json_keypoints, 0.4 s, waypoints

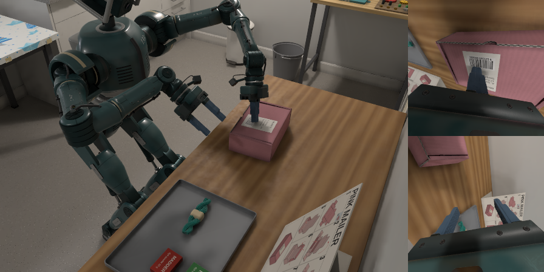R 520 -105 994, 82 8 -57, 57 6 82, 80. L 565 116 895, 28 -37 -89, 24 92 -31, 0. Base. Camera 977 -895 1682, -41 66 -63, 85 53 0
{"right": {"points": [422.2, -114.5, 1062.1, 492.0, -108.2, 952.7, 548.6, -102.4, 1034.5]}, "left": {"points": [531.8, 160.2, 1001.5, 567.5, 124.7, 892.2, 562.7, 106.3, 898.4]}, "base": [0.0, 0.0, 0.000]}

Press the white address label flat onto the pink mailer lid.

{"right": {"points": [421.9, -114.5, 1062.5, 491.7, -108.2, 953.0, 548.3, -102.4, 1034.9]}, "left": {"points": [511.7, 157.8, 998.6, 547.6, 122.2, 889.3, 542.7, 103.8, 895.5]}, "base": [-0.2, 0.1, 0.000]}
